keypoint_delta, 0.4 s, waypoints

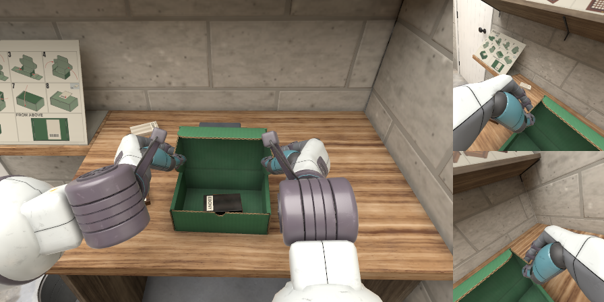R 92 405 444, -45 61 65, 82 -1 57, 2, tips 23 47 153, 30 71 155, 6 68 153. L -112 404 451, 52 62 59, 75 0 -66, 3, tips 23 -48 153, 30 -74 155, 6 -69 153. Base. Camera 1379, -1 65 76, 100 1 0

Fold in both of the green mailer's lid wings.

R486504494490500492509500505t498492499i500506498m500509500 L515504492508500492491500506t498508499i500495500m500492501 B500500500
